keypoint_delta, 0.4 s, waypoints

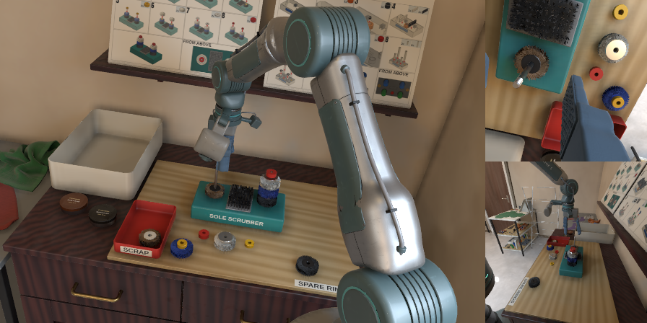R 20 654 995, 0 100 -1, -12 -1 -99, 68. Camera 855, 6 54 84, 99 -11 0

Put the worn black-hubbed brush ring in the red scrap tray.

R483504521498500501498501501
